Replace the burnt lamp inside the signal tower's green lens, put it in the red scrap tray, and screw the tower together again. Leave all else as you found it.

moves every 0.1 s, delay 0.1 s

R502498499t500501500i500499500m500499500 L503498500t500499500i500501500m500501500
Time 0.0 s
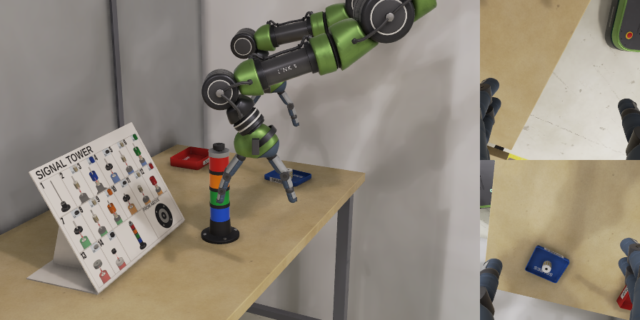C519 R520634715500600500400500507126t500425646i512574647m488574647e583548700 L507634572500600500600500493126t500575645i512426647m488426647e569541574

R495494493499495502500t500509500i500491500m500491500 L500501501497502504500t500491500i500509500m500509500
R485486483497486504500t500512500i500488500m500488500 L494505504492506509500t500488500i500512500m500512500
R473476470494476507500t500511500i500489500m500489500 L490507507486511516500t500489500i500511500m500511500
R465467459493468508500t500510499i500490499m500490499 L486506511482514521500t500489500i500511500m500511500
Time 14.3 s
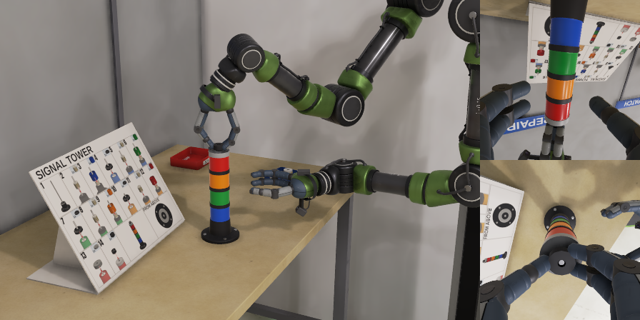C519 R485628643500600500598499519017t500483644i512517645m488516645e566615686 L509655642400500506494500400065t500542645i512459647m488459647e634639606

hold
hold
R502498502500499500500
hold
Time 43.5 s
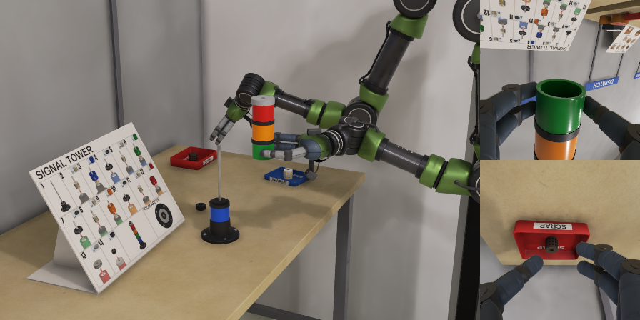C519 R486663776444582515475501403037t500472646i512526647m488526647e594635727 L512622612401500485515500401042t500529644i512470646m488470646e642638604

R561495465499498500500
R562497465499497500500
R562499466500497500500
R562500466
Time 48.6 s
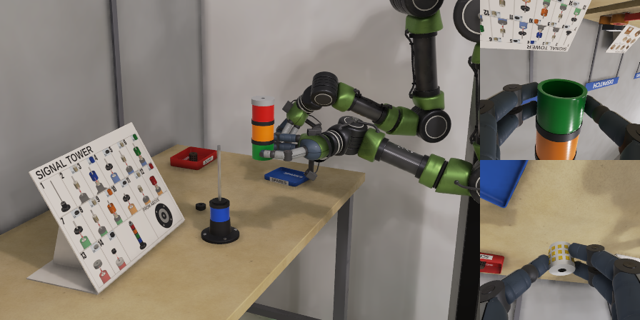C519 R522651718444582492515501401020t500482644i512518646m488519646e634638723 L512622612401500485515500401043t500531645i512471646m488471646e642638604

R474465446499480500500
R474466446500480501500
R473466446500479501500
R473467446500479501500
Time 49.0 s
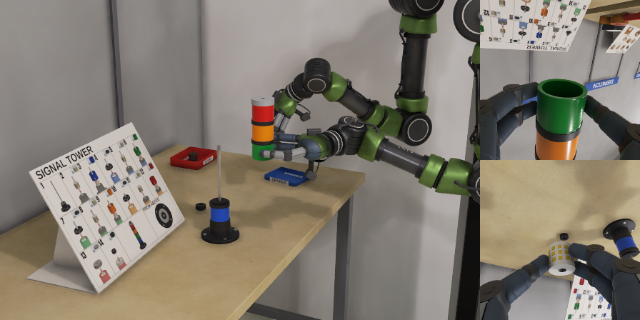C519 R513640699447582479537501407020t500482644i512518646m488519646e619639719 L512622612401500485515500401043t500531645i512471646m488471646e642638604

R473468446499480500500
R473469445499480500500
R472469445499481500500
R472470444500481500500
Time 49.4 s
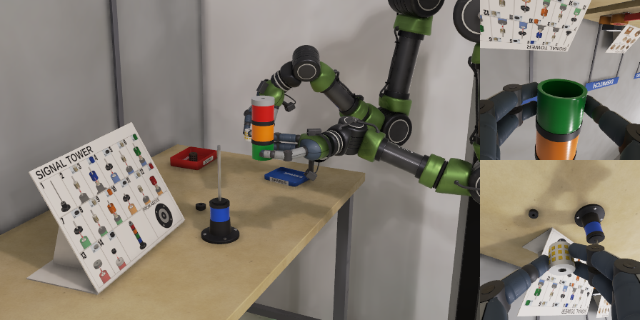C519 R502629678454582466560500420020t500482644i512518646m488519646e602637712 L512622612401500485515500401043t500531645i512471646m488471646e642638604

R472471444500482500500
R472472443500483501500
R472474443499484501500
R473479445499486501500
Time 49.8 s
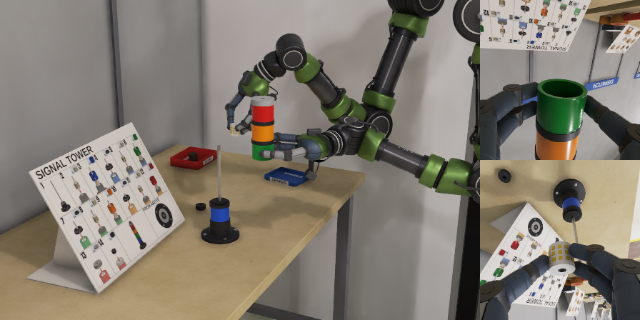C519 R494621661461582459573501431020t500482644i512518646m488519646e587631702 L512622612401500485515500401043t500531645i512471646m488471646e642638604

R476485450499488500500
R481494460499491500500 Lt500474492i500521494
R487502473499494500500
R493506484499496501500
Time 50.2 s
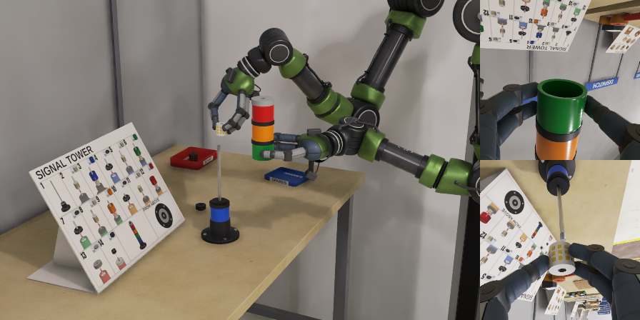C519 R486618646466582454580500440020t500482644i512518646m488519646e578626695 L512622612401500485515500401043t500531645i512471646m488471646e642638604

R498505494
R500502499500499501500
hold
R501500501
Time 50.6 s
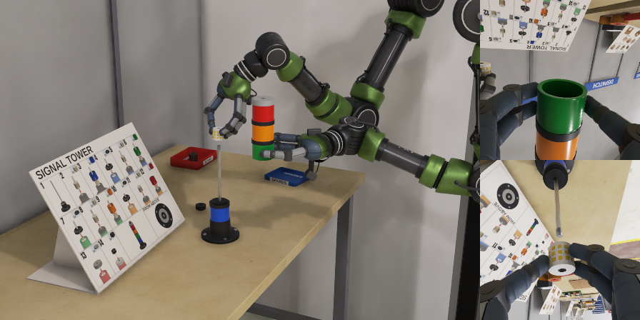C519 R486620644467582453582500442020t500482644i512518646m488519646e578626695 L512622612401500485515500401043t500531645i512471646m488471646e642638604

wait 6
R501498501
hold
hold
R502504502
R503509503m500492497
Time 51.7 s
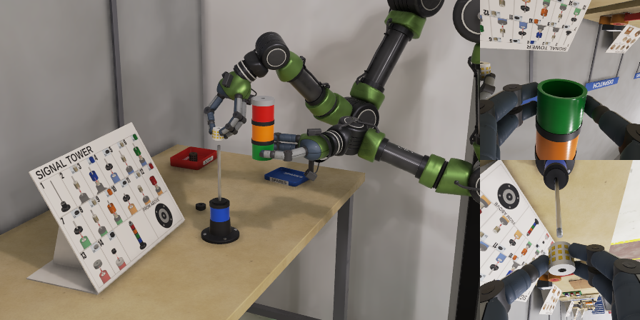C519 R486619644466582453581500442020t500482644i512518646m488519646e578626695 L512622612401500485515500401043t500531645i512471646m488471646e642638604

R503512503
R502510502
R501509501
R501509500501500499500
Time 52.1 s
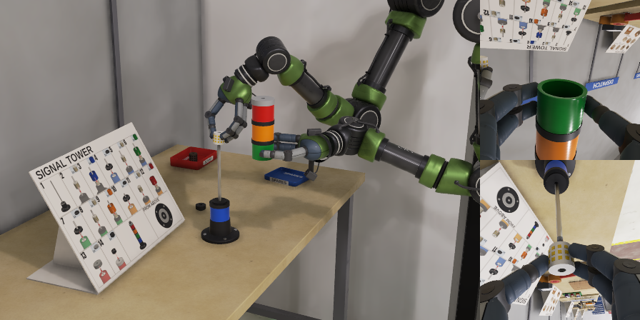C519 R486623645466582453581500442020t500482645i512517646m488519646e580627696 L512622612401500485515500401043t500531645i512471646m488471646e642638604

R500511500503500497500
R500515499504500495500
R500522500
R501529500502500497500
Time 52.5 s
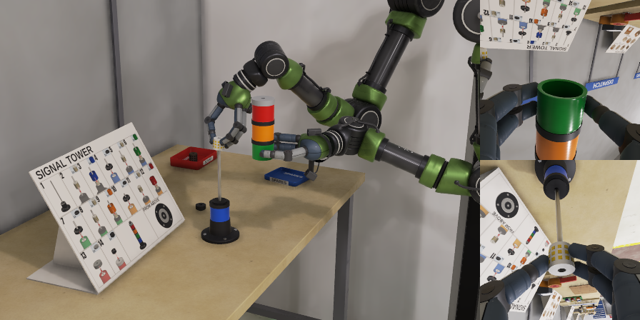C519 R486627645469584456581499442020t500482645i512517646m488519646e580627696 L512622612401500485515500401043t500531645i512471646m488471646e642638604

R501536501
R501540501
R501543501
R501544501
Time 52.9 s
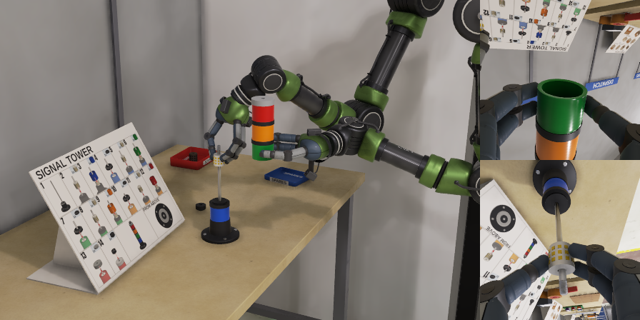C519 R486640645471586457581498442020t500482645i512517646m488519646e584629698 L512622612401500485515500401043t500531645i512471646m488471646e642638604

R501543501
R502541501
R502534501
R502526501
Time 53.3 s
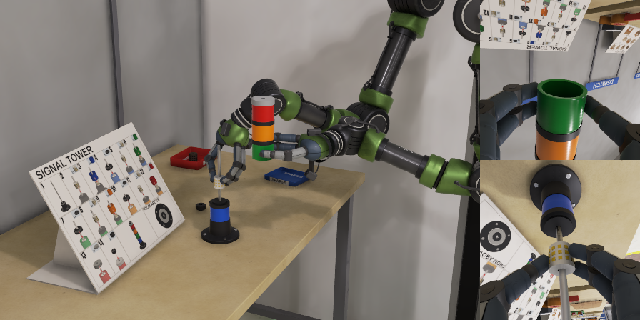C519 R486654645471586457581498442020t500482645i512517646m488519646e588632701 L512622612401500485515500401043t500531645i512471646m488471646e642638604

R501516501
hold
hold
hold
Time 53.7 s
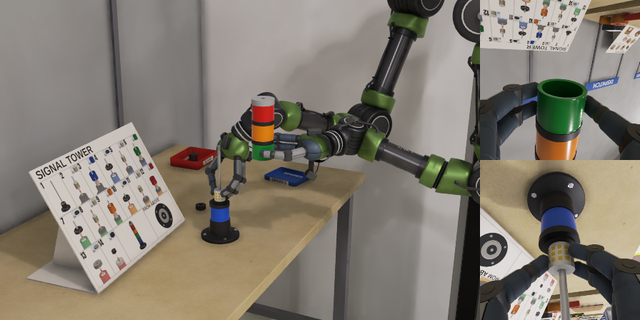C519 R486660645471586457581498442020t500482645i512517646m488519646e589632701 L512622612401500485515500401043t500531645i512471646m488471646e642638604

hold
Rt500504499i500499500m500496499
Rt500501500i500499500m500499500
Rt500498500i500502500m500501500
Rt500497500i500503500m500503500
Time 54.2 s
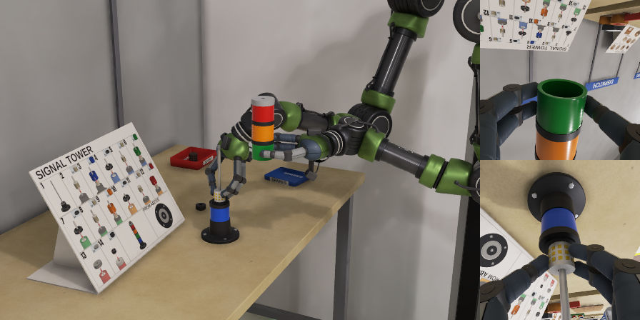C519 R486660645471586457581498442022t500481645i512518646m488520647e589632701 L512622612401500485515500401043t500531645i512471646m488471646e642638604

Rt500496500i500504500m500504500
R501499500t500494500i500507500m500506500
Rt500494500i500506500
Ri500505500
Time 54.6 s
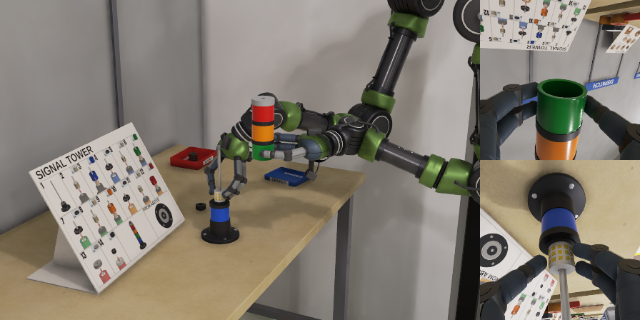C519 R486660645471586457581498442033t500475645i512524646m488526647e589632701 L512622612401500485515500401043t500531645i512471646m488471646e642638604

hold
hold
R503496504 L499499502
R508490510 L497499504500501500500
R513483519t500499500 L492499509500502500500
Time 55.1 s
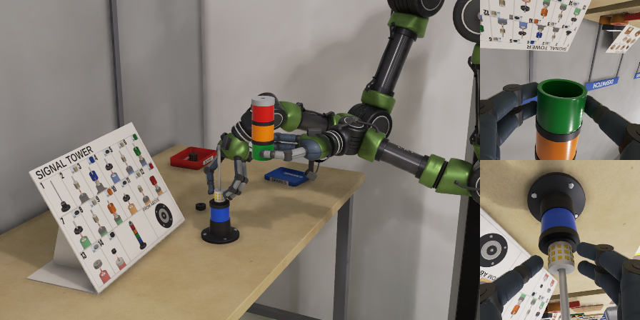C519 R486659645471586457581498442037t500473645i512527646m488527647e590632702 L512622612401500485515500401043t500531645i512471646m488471646e642638604

R517476527502499500500 L487499514500503500500
R514476535504497498500 L481499520500504500500
R506481541508495496500 L476498525500505500500
R493492546511493494500 L471499531500507500500
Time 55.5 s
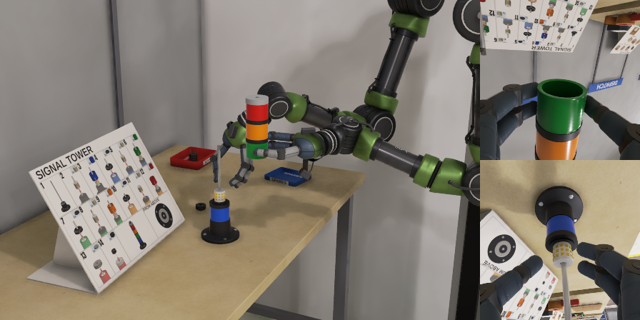C519 R491652654472587459582499443038t500472645i512527646m488527647e592634705 L507622617401500489511500401043t500531645i512471646m488471646e636639606

R480502548515491493500 L467499537500508500500
R472511547517490492500 L466499541500508500500t500474491i500520494m500520494
R468517544518489491500 L467499542500508500500
R468522541518489491500 L472500539500508500500
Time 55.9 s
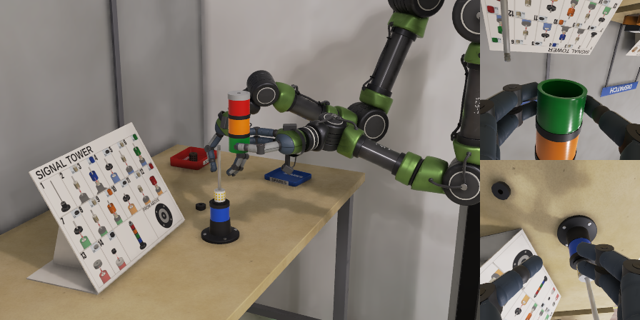C519 R483655672485595474589501454038t500472645i512527646m488527647e583631706 L494622631400500498502500400042t500530645i512471646m488471646e625639612

R467527538518489492500 L478501534500507500500
R470532534517490493500 L484505527500505500500
R475535527515491494500 L488511520500504500500
R483534519512493495500 L493515513
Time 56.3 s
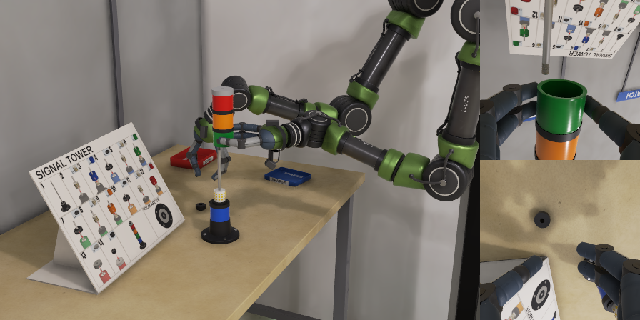C519 R473663683496599490593500464038t500472645i512527646m488527647e573625706 L488623640400500504496500400042t500530645i512471646m488471646e619639615

R491528511508495497500 L497515507
R496519505505497499500 L500511503
hold
hold
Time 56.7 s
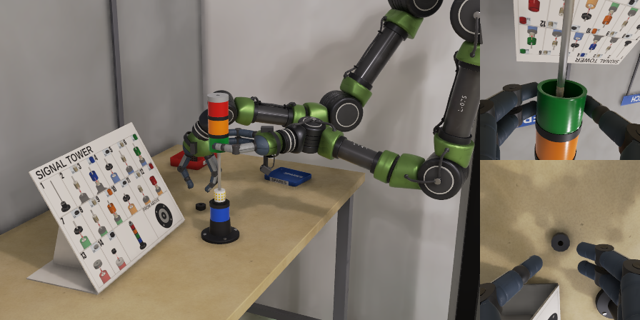C519 R470673687500600500595500470038t500472645i512527646m488527647e570624705 L486628643400500506494500400042t500530645i512471646m488471646e618639616

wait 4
R501499499
hold
hold
R502509499 L500503501
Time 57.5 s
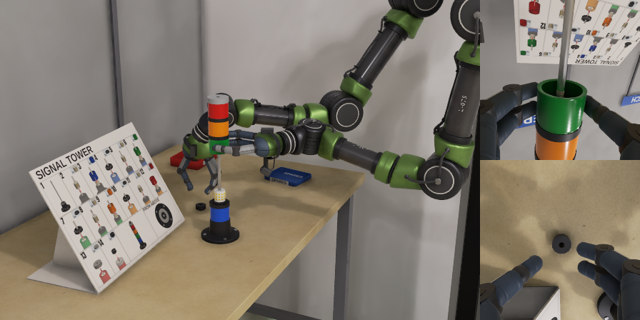C519 R470673687500600500595500470038t500472645i512527646m488527647e570624705 L486628643400500506494500400042t500530645i512471646m488471646e618639616

R502519499 L500508501500500501500
R503527499 L500511502
R502528499 L501512501
R501524499 L501509500
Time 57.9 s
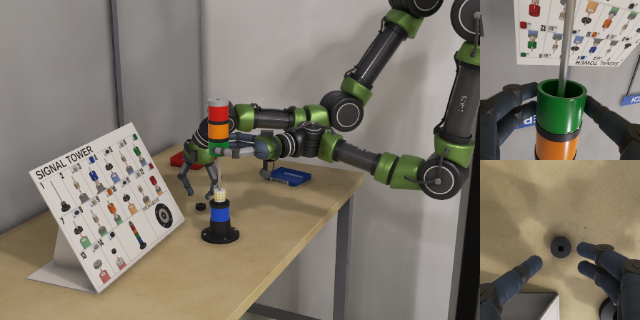C519 R470681687500600500595500470038t500472645i512527646m488527647e570624705 L486632644400500506494500400042t500530645i512471646m488471646e618639616

R501519500 L501507500
R501511500 L501505500
L501504500
hold
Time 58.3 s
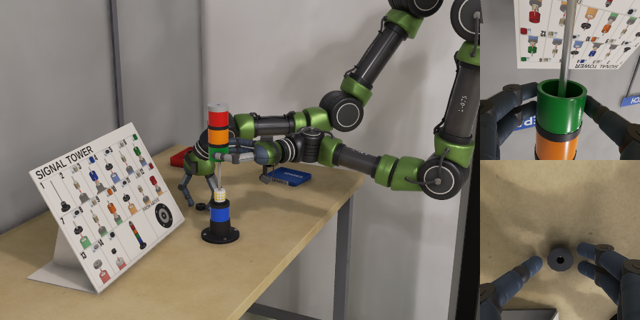C519 R470686687500600500595500470038t500472645i512527646m488527647e570624705 L486634643400500506494500400042t500530645i512471646m488471646e618639616

hold
hold
Rt500503500i500496500m500496500
Rt500511500i500489500m500488500
R501499501i500489500
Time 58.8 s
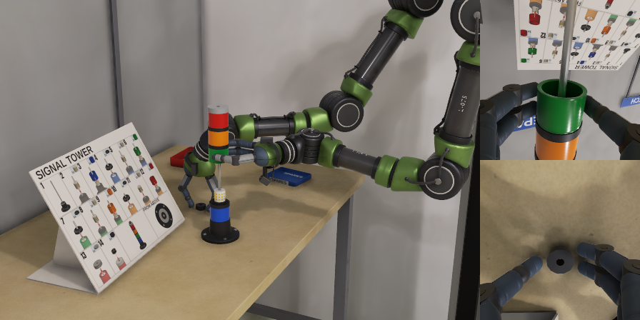C519 R470686687500600500595500470035t500473645i512525646m488525647e570624705 L486634643400500506494500400042t500530645i512471646m488471646e618639616

Rt500502500i500498500m500498500
Rt500509496i500493497m500493497
Rt500519492i500485494m500486494
R501498500t500524488i500480492m500481492 L501500500
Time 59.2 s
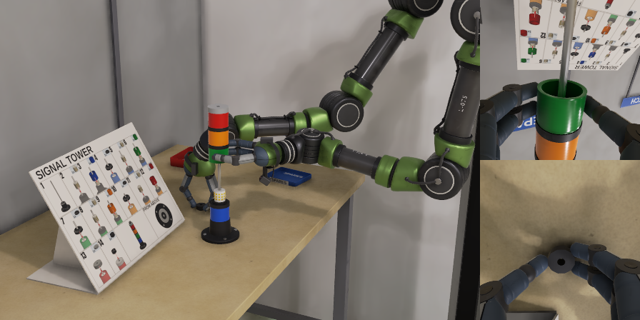C519 R470686687500600500595500470022t500480644i512519646m488518646e570624705 L486634643400500506494500400042t500530645i512471646m488471646e618639616

R501491500t500522490 L501504500
R501482500i500479492m500482493 L501509500
R501470500 L502515500
R501464500 L502519500
